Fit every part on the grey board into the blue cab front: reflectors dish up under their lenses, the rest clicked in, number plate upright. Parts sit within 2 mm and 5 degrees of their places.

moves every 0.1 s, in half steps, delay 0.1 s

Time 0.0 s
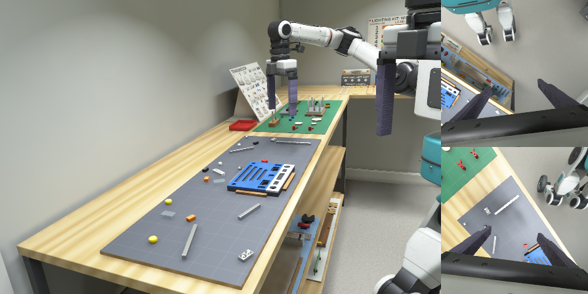C518 R549566533500600500534500406128e616514565 L573547371500600500534500406128e638494336

hold
B502500496
B507500487
B515500474
R500502502 B522499460
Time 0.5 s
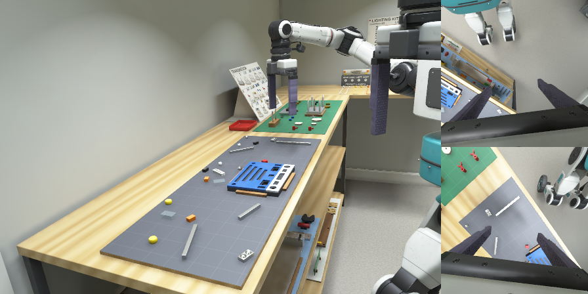C518 R550566536500600500531500405128e617514566 L569547373500600500531500405128e635494336

L496502502 B528499449
B533498440
B536498433
R500500502 B539497428
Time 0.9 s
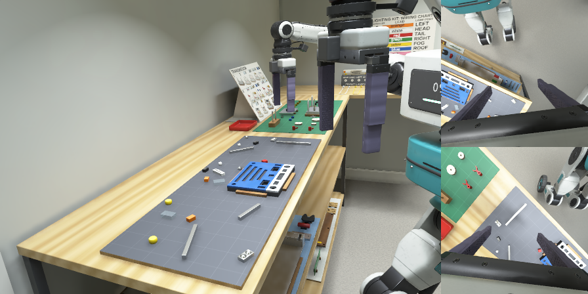C518 R555566553500600500512500401128e627514570 L543547390500600500512500401128e598494341

B540497426
B540497426
B538498429
B536498434
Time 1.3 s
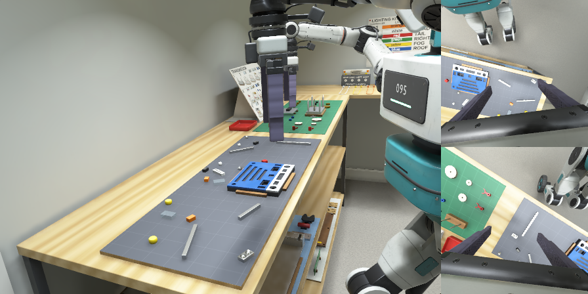C518 R566566572500600500490500401128e640514572 L517547415500600500490500401128e560494356

B532498442
R500500500 B527498451
B520499462
B513500475
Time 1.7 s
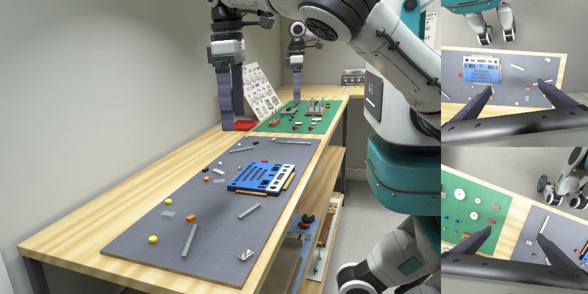C518 R574567583500600500476500403128e647514572 L503547435500600500476500403128e540494368

R500498498 L502498498 B506500488
R498498498 L502498496
hold
hold
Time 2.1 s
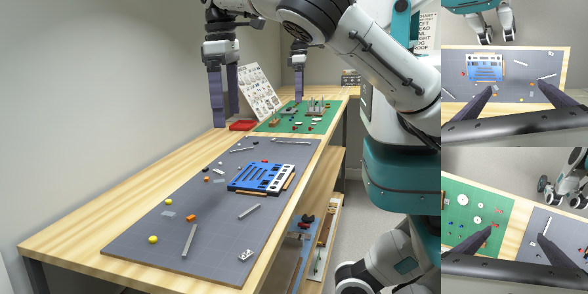C518 R576566585500600500472500404128e649514572 L501547439500600500473500404128e533494372

hold
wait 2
R502502498498502500500
R504508496498504500500
R506512496496506500500
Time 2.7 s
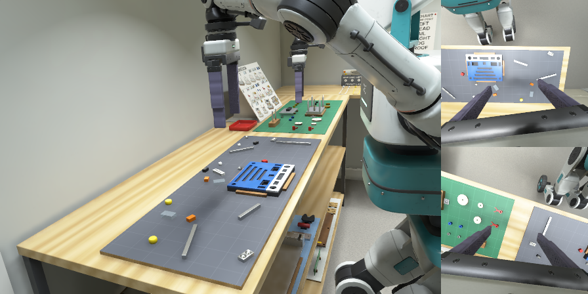C518 R577567585500600499471499404128e649514572 L501547439500600500473500404128e533494372

R508516492494508502500e510526506
R508520488494510502500e510534508
R506524484494510500500e506536510
R501526480492510500500e504538510
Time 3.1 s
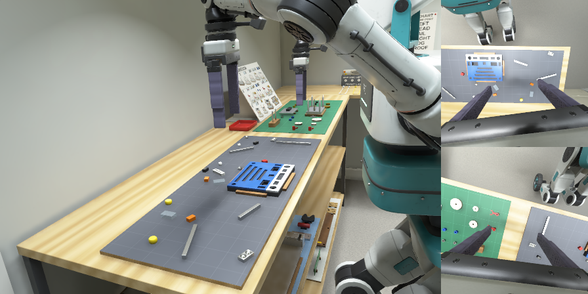C518 R578570583499600496466496406128e651519573 L501547439500600500473500404128e533494372

R497528474490510500500e502542510
R495530468490510500500e494548512
R489528464492508500500e490546512
R483526460492506500500e482542512
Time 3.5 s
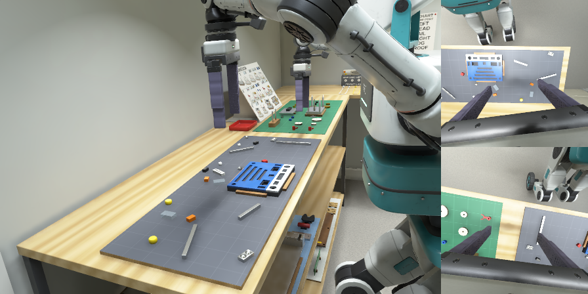C518 R577577576497599489458488410128e651530576 L501547439500600500472500404128e533493372

R479522457494506498500e476544515
R477518455496504498500e468536515
R473514455498500498500e464530511
R473508455e460526511
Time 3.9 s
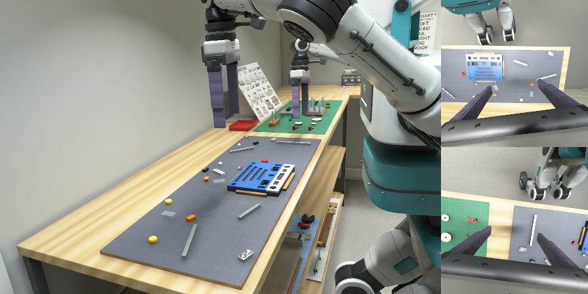C518 R573581568498599485455486412128e646537578 L501547439500600500473500404128e533494372

R473504457502498498500e458522509
R475500461506498498500e458510509 Le500496498
R477498465508498498500e460502507 Le502498500
R477492469508498500500e458500507
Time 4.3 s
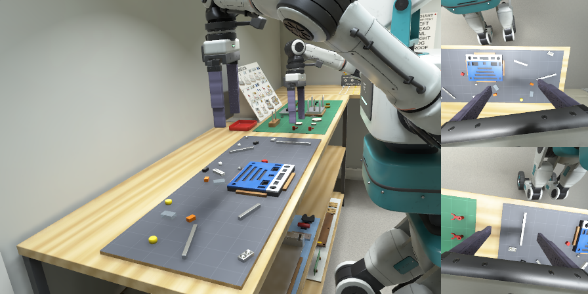C518 R567582558500599488456489411128e635541580 L501547439500600500472500404128e533493372

R481490472508498500500e464494503 Le502498500
R485492476510498500500e470490503 Le502498500
R488492482510498500500e474490501 Le498506500
R492494488508500500500e482492500
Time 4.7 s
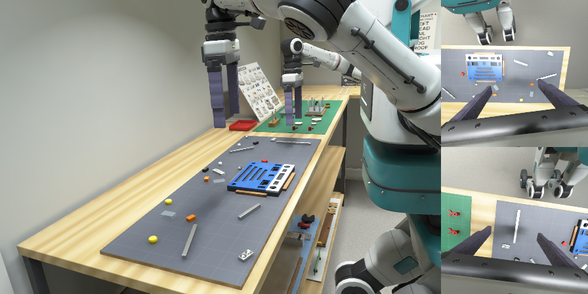C518 R564580552500600495457495410128e629540581 L501547439500600500472500404128e534493372

R494494490506500500500e488492500
R496494494504500500500
hold
hold
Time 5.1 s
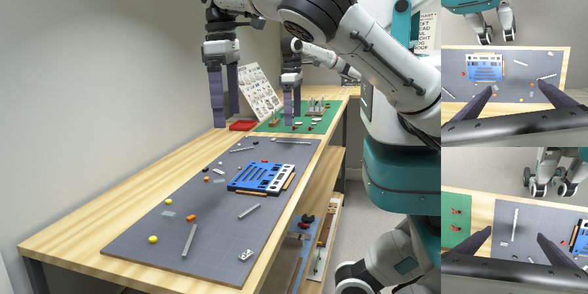C518 R562579550500600500457500410128e625538581 L501547439500600500473500404128e533494372

hold
R500504498500500502460 L502512518500502500460
R498508498500500502460 L505524542500504500460
R498514500500500500460 L508540568500504500460
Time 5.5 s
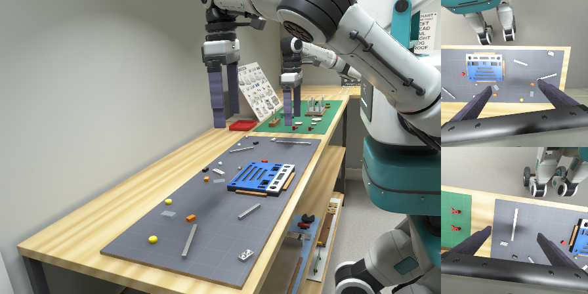C518 R562579550500600500457500410128e626539581 L502549441500600500471500404128e532494376

R500518500 L510552588500506500500
R502522500500500500460 L510562596500508500460e484516578
R502522500500500500460 L513566598502508500460e488518582
R500524500500500500460 L512570596502508500460
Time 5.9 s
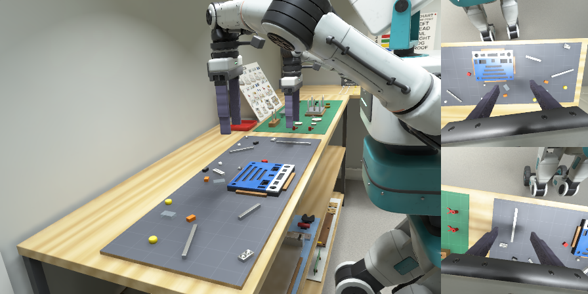C518 R562583550500600500457500410082e626539581 L503559458500600499467499405077e529497388

R500526500500500500460 L510576596502508500468
R500528500500500502478 L511584598502508502500
R500530500 L510590596502506502500
R500530500 L510590586502506502500
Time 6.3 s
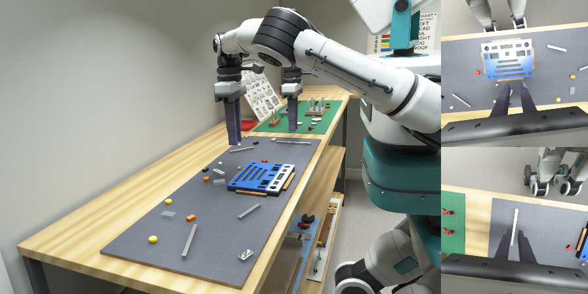C518 R562589550500600500457500410020e628540581 L506576479501600499462500408024e527505408

R500526500 L508584574502506502500
R500518500 L505562552502504502500
R500514500 L503540532
L498518516
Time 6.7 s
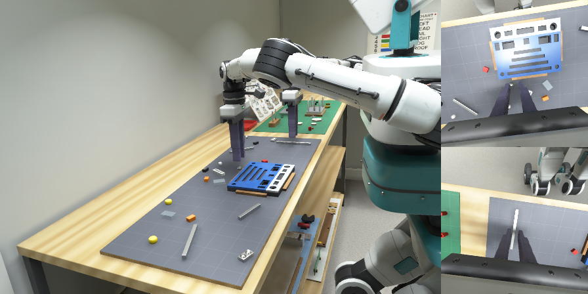C518 R562595550499600500457500410020e630541581 L508594496500600500458500409024e529518425

L498504504500502500500e504500506
L500500500e504494502
hold
hold
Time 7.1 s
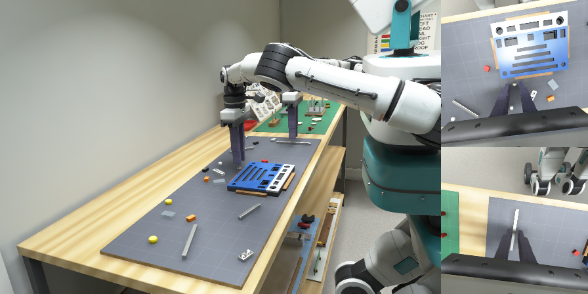C518 R562595550499600500457500410020e630541581 L508595497500600500457500410024e529518426

L498508500
L498516500500498500500
L500522500
L500520500
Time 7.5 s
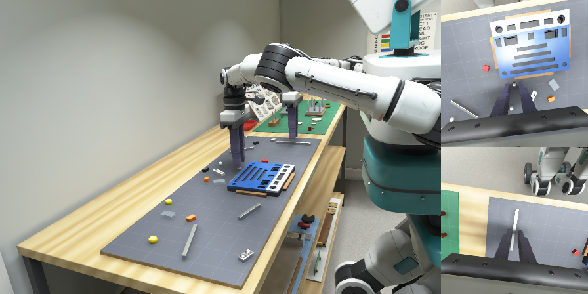C518 R562595550499600500457500410020e630541581 L508598497500600500458500409024e529520426

L500516500
L500510500
hold
hold
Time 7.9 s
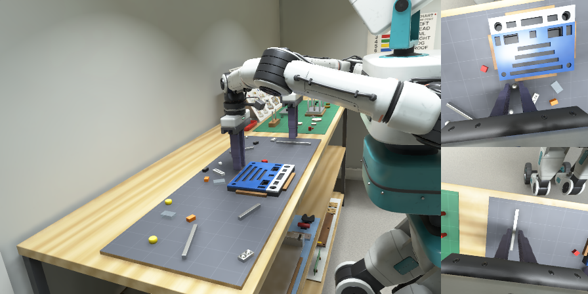C518 R562595550499600500457500410020e630541581 L508601497500600500458500409024e529521426

hold
L500500498502500500475
hold
L500500500
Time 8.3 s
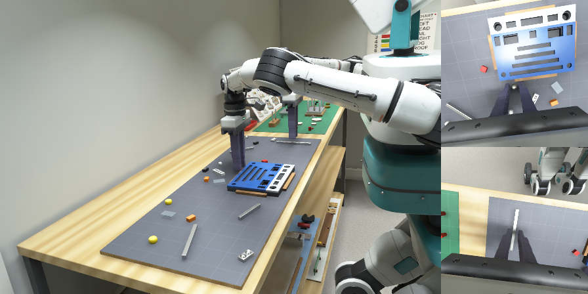C518 R562595550499600500457500410020e630541581 L508601497500600500458500409024e528521426

hold
hold
hold
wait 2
L500478500
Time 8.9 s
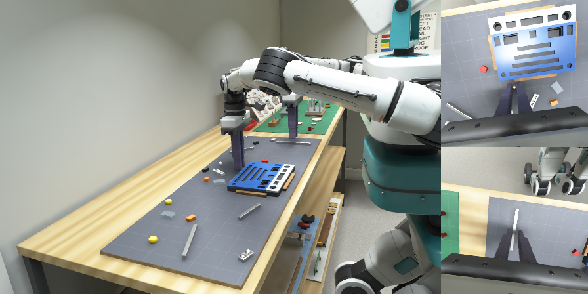C518 R562595550499600500457500410020e630541581 L508601497500600501458501409013e528521425

L502456500
L518454494498508500500
L538468485498516500500
L563480476500526500500
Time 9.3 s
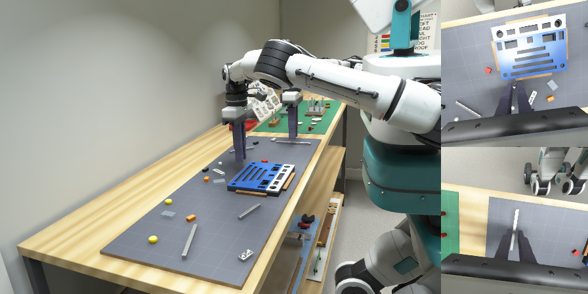C518 R562595550499600500457500410020e630541581 L512592496500600500452500412013e529515423

L583488470500536500500
L591496468500540500500e501464466
L591502468500538498500
L583508470498534498500
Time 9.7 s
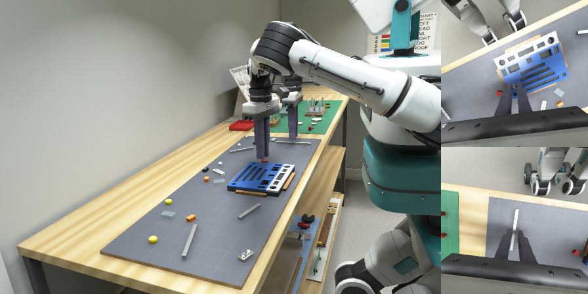C518 R562595550499600500457500410020e630541581 L531591489499600501430500429013e529507415

L571512474498530498500
L552512483498522498500
L532510489500514498500
L514506494
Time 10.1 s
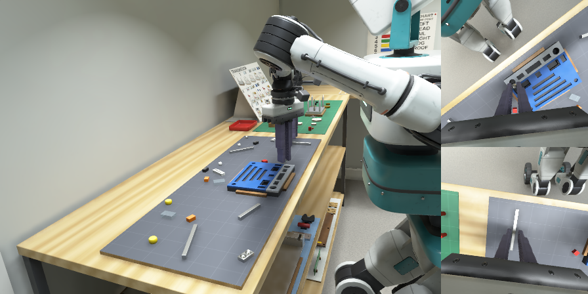C518 R562595550499600500457500410020e630541581 L542593485499600500419499441013e528507414

L504502498
hold
hold
R500508500500498498500 L500510502
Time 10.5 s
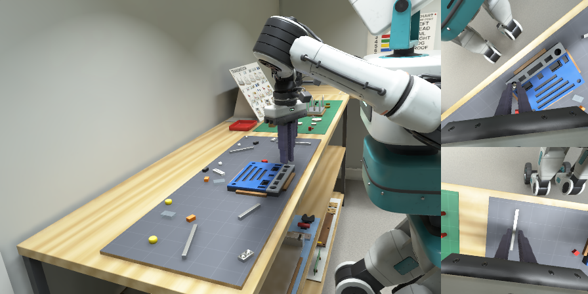C518 R562595550499600500457500410020e630541581 L543594485500600500418500442013e528507413

R500518502 L502518502500502500500
R500522502500498500500 L500518502
R502518500 L500514500
R502514500 L500508500
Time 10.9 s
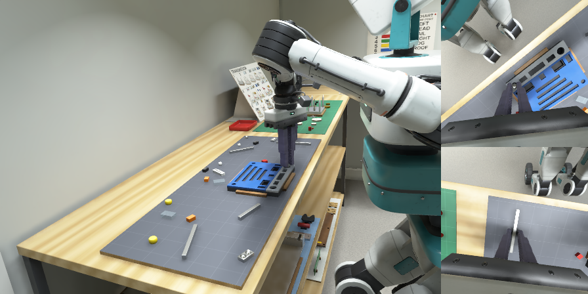C518 R562599550500600500459500409020e630542581 L544597485500600500418500443013e528508414

R500508500 L500506500
R500504500
hold
hold
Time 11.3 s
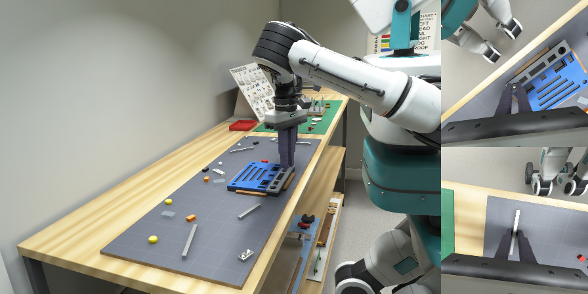C518 R562600550500600500459500409020e630542581 L544598485500600500418500443013e528509414

hold
R500500500500500500481 L500502498500500500510
L500502498500500500505
hold
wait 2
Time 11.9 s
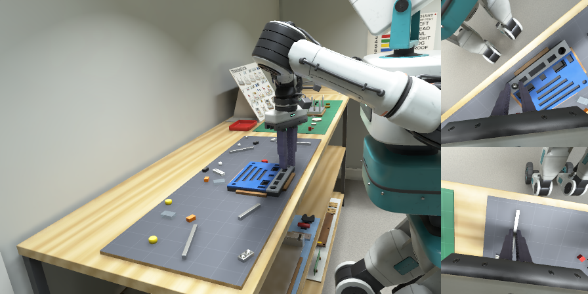C518 R562600550500600500459500409008e630542581 L544598485500600500418500443020e528509414

hold
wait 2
R500476500 L500478500500500500504e506486498
R498456496500498500500 L496456498500498500500e510474490
R485456480500488500500 L480458485500486500500
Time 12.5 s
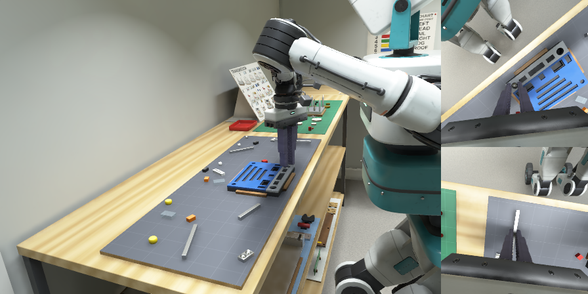C518 R562597550499600500459500409008e630542581 L543595485500600500418500443018e528508414

R469468459500474498500 L459474465500470500500
R448476433500458498500 L432488442500452498500
R434482412500444500500e384496485 L414496422500438498500
R425490402500438500500e377494475 L404500414500432500500
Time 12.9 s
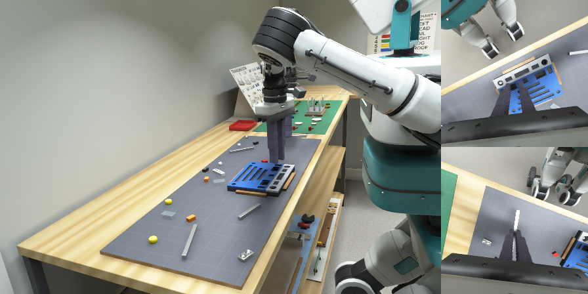C518 R552590536500600500489500401008e610541579 L530590473500600500442501418022e526503399

R425498400500436502500e379494463 L402500414498430500500
R427500402498436502500 L402500414498430500500
R427500402498438502500 L404500414498430502500e502498434
R427502400498438502500e400482437 L404500414498432502500e505500442
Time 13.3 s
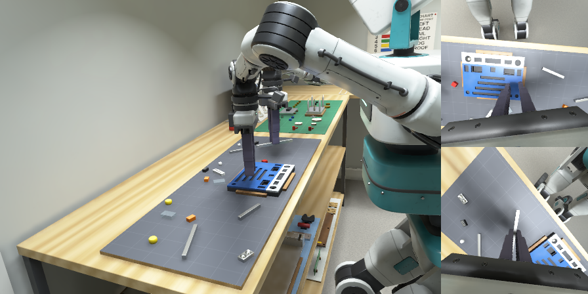C518 R536589514501600500536500407008e584540569 L508590453500600500492500400022e525503382

R425500402500438502500e408472428 L402500416500432500500e503506448
R425502402500438502500e414482420 L404504414500430500500e501510456
R428506404498438502500e424496416 L406508416498432502500e495522460
R434510412498444502500e438502420 L414514424498440502500e489534466
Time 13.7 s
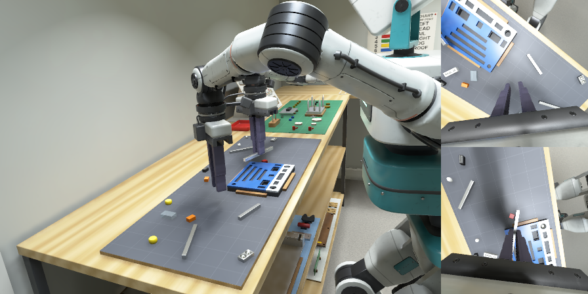C518 R520590492501600500575499434008e564536551 L487590434500600500544500410022e525506372

R444516425498454502500e450504427 L426520436500448500500
R459518449498466502500 L447522455500462502500e492528484
R473516471498480502500 L467520473498478502500e492528488
R488510486500492504500 L486512486498490502500e494518494
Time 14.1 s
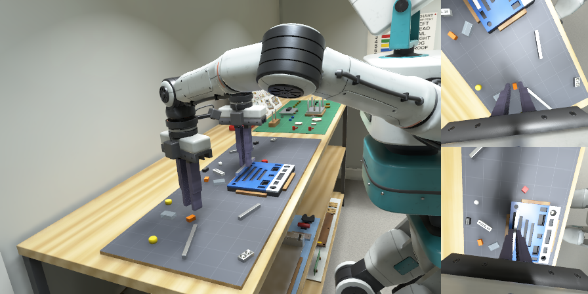C518 R511593480501600500590499457008e556537538 L475595424500600500569500427022e523513368

R496502496500498502500
hold
hold
R500508504500500500500 L500504502
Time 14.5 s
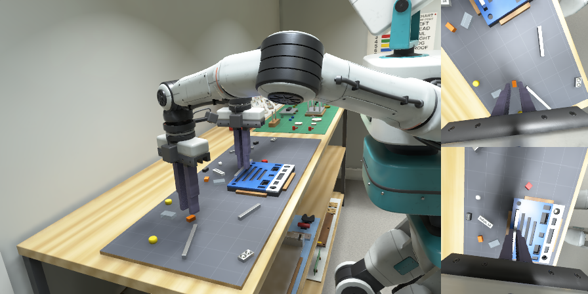C518 R510594479500600500591500458008e556538538 L475595423500600500570500428022e523514367

R500516504 L500508502500502500500
R500516504 L500512502
R500514502 L500512502
R500514500 L500512500
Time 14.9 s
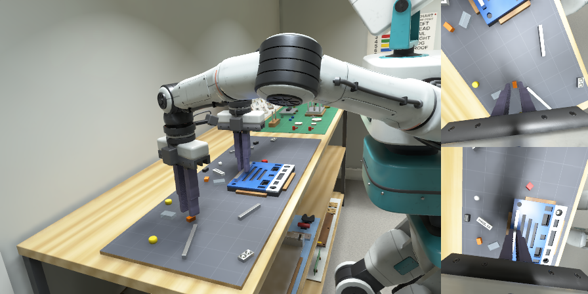C518 R510597480500600500591500458008e556539538 L474597423500600500569500428022e522515367

R500518500 L500512500
R500522500 L500510500
R500526500 L500510500
R500516502 L498508500
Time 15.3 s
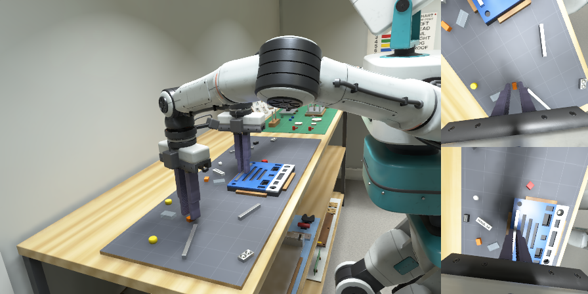C518 R510597480499600500591501458008e556540539 L475599423500600500569500427022e522516367

R500504502 L498506500
R500502502 L498504500
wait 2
R500502500500500500510 L500500500500500500478
R500502500500500500507
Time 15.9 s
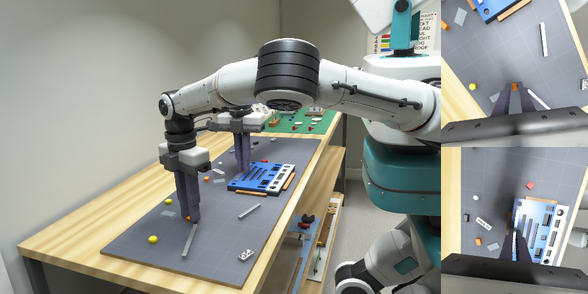C518 R510597480500600500591500458008e556540539 L475600423500600500569500427022e522516367

hold
hold
hold
hold
